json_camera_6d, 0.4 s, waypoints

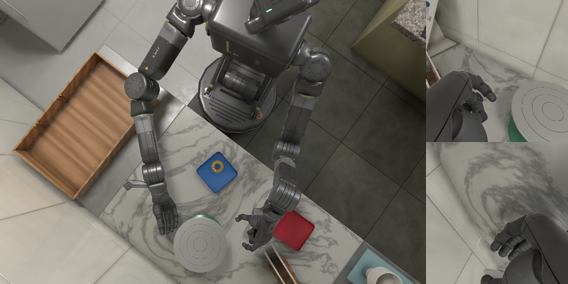R -181 322 976, 18 93 -31, 5 30 95, 34, tips 15 22 124, 21 71 125, 4 71 125, -12 72 122, -28 74 109. L 94 297 884, -63 22 74, -25 -97 8, 45, tips 15 -6 121, 15 -88 122, 6 -43 74, -10 -40 66, -22 -39 60. Base. Camera 1108, -1 -8 -100
{"right": {"position": [-0.181, 0.322, 0.976], "rotation": [-0.983, 0.184, -0.007, 0.050, 0.305, 0.951], "gripper": 0.034, "thumb": [0.015, 0.022, 0.124], "index": [0.021, 0.071, 0.125], "middle": [0.004, 0.071, 0.125], "ring": [-0.012, 0.072, 0.122], "little": [-0.028, 0.074, 0.109]}, "left": {"position": [0.094, 0.297, 0.884], "rotation": [-0.733, 0.135, -0.667, -0.248, -0.966, 0.078], "gripper": 0.045, "thumb": [0.015, -0.006, 0.121], "index": [0.015, -0.088, 0.122], "middle": [0.006, -0.043, 0.074], "ring": [-0.010, -0.040, 0.066], "little": [-0.022, -0.039, 0.060]}, "base": [0.000, 0.000, 0.000]}

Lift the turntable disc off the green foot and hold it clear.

{"right": {"position": [-0.153, 0.340, 0.976], "rotation": [-0.983, 0.183, -0.007, 0.050, 0.305, 0.951], "gripper": 0.023, "thumb": [0.015, 0.027, 0.124], "index": [0.021, 0.066, 0.125], "middle": [0.004, 0.065, 0.125], "ring": [-0.012, 0.066, 0.122], "little": [-0.028, 0.068, 0.109]}, "left": {"position": [0.093, 0.297, 0.884], "rotation": [-0.733, 0.135, -0.667, -0.248, -0.966, 0.077], "gripper": 0.045, "thumb": [0.015, -0.006, 0.121], "index": [0.015, -0.088, 0.122], "middle": [0.006, -0.043, 0.075], "ring": [-0.010, -0.040, 0.065], "little": [-0.021, -0.039, 0.060]}, "base": [0.000, 0.000, 0.000]}
